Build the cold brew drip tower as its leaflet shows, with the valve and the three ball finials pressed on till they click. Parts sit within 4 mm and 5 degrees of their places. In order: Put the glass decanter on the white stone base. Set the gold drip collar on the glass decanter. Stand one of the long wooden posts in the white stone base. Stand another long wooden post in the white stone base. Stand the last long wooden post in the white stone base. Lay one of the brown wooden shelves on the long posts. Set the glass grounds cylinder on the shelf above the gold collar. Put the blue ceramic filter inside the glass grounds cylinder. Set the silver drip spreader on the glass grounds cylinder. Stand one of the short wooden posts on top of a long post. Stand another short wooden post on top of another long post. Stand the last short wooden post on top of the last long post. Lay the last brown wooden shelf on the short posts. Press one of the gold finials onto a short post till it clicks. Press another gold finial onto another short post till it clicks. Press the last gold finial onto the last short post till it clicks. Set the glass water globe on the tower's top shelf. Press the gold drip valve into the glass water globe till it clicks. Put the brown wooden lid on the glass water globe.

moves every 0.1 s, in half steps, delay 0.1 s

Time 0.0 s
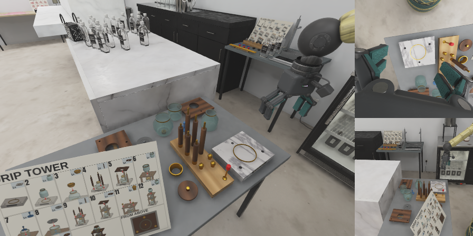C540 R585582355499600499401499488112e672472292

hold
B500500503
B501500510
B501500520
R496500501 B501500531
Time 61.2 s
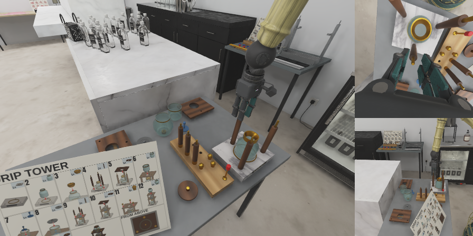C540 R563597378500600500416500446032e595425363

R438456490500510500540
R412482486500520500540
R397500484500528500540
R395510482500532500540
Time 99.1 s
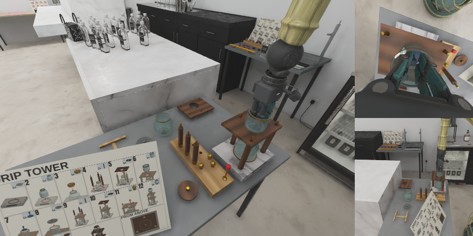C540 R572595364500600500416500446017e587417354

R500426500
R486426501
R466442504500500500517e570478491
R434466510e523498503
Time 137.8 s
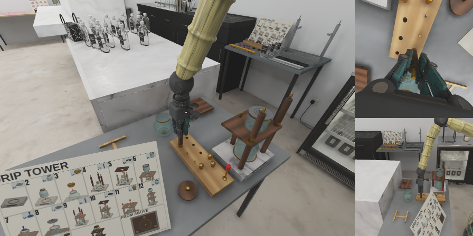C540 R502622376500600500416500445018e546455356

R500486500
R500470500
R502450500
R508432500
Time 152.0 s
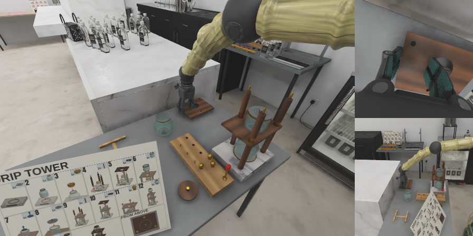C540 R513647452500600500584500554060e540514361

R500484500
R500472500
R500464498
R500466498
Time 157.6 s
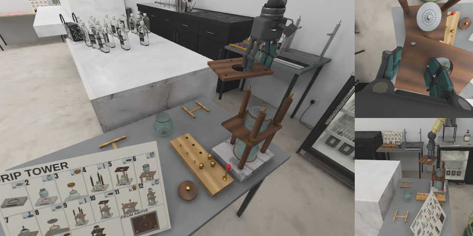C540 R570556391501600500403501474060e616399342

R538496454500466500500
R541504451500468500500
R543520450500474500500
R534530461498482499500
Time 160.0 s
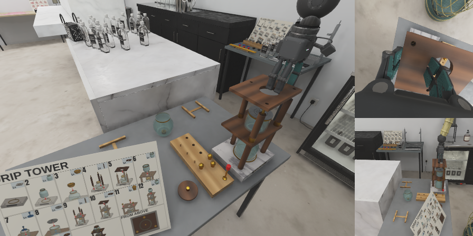C540 R585566372499600498417498444060e624398341

R498508499
R498508499e498506509
R500508498e498506509
R502510500500500502500e498506509
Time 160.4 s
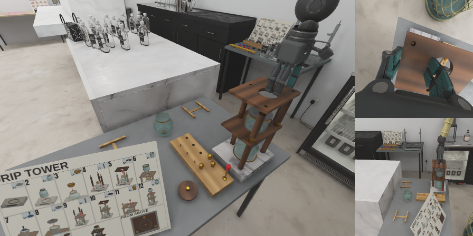C540 R585568372499600498417498445060e623399342

R500510500e496506507
R500508498e496506507
R500508498e496506507
R500508498e496508507
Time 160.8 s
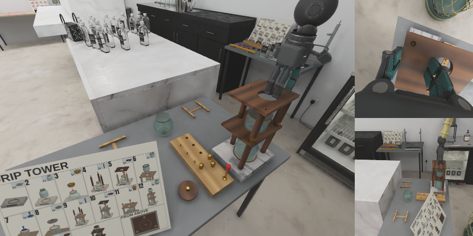C540 R585570372499600499417498445060e621400344

R500508498e496508507
R500506498e498506507
R500504498e499504504
Re496502501
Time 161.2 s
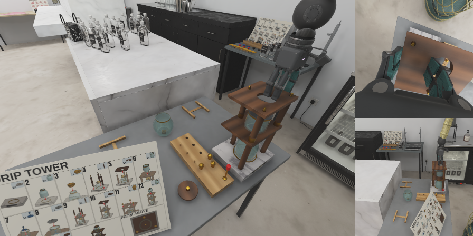C540 R585572372499600498417498445060e620402345

R500498498
hold
hold
hold
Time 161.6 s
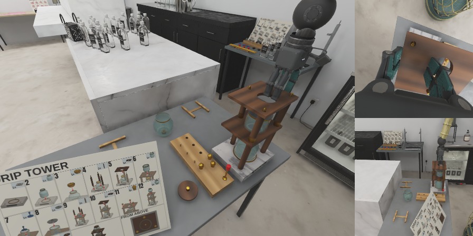C540 R585572372499600498417498445060e619402345

hold
hold
R500498500500500500532
R500500500
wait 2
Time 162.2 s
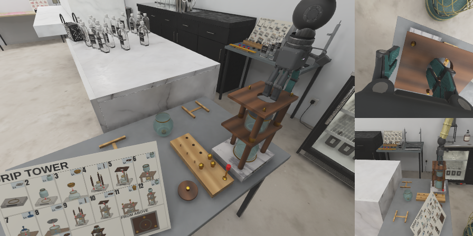C540 R585572372499600498417498445093e619402345

hold
hold
R500484498
R497468497
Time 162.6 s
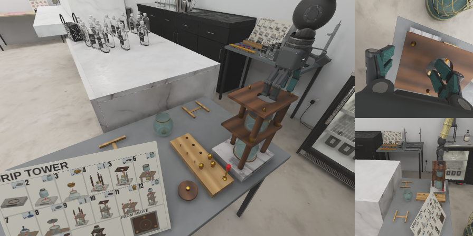C540 R585572372499600498417498445093e619402345

R479452491
R455444484501500498460
R426452475503500495460
R404470468505500495460
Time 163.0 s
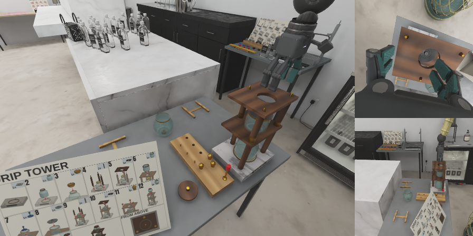C540 R579561370500600499417499445085e621396338

R395484466504500493460
R393492468504500493477e402498470
R393500468503500495500e405506474
R396510470503500495500e399514475
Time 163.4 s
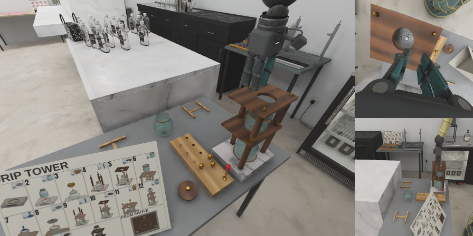C540 R553558363506600503417507445028e594393328

R407536473505500495500
R421562478505500497500
R443586487503500497500
R467600492503500495500
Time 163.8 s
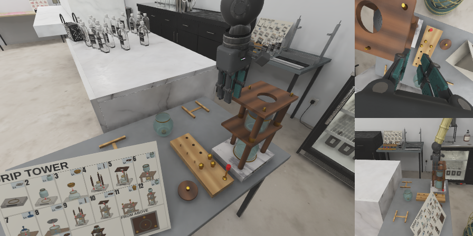C540 R537567358510599507417512445028e574399324

R485608496503498497500
R491610498503500497500
R496610499502500500500
R500608498
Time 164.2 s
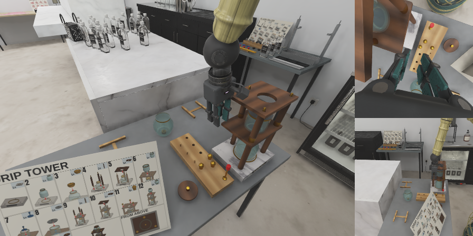C540 R533591357514599509418517446028e550416326

R504600501
R504586501
R502562500
R501538498
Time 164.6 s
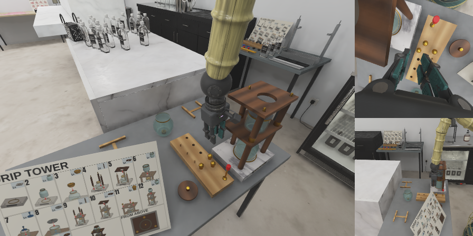C540 R534612358514599509418516446028e535435330

R500516498
hold
hold
R500508500500508502500
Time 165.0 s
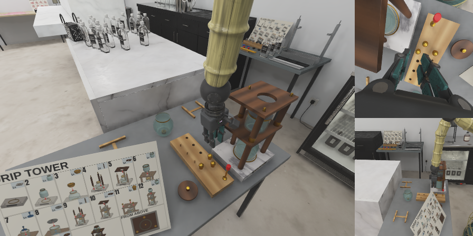C540 R534615357513599509418516446028e532440331

R500518500502518501500
R500534500502520501500
R498546500502516501500
R500564500502510501500
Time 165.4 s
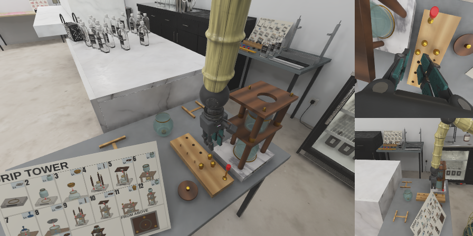C540 R533621358513599509412516456028e530444331

R500574500
R500572498
R500562498
R500544498
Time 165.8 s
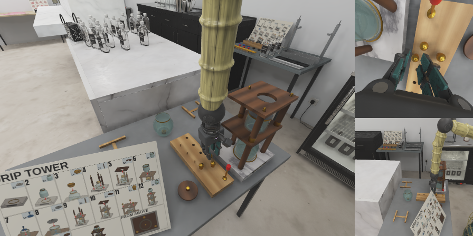C540 R533638358514599509410516459028e522462333

R500526498
R500510498
R500502500
hold
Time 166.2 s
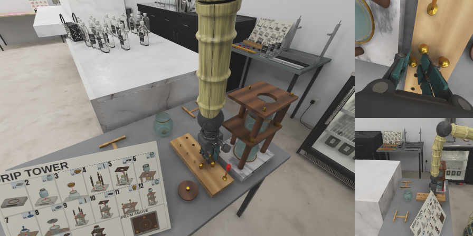C540 R533641358513599509410516459028e521466333

R500500500500500500472
hold
hold
hold
hold
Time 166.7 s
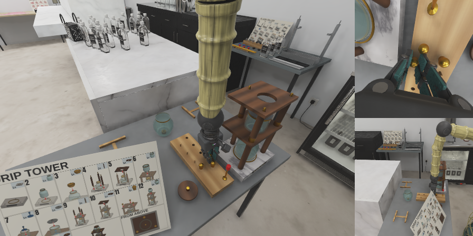C540 R533641358513599509410516459018e521466333

hold
R500486500
R500468500
R500442500
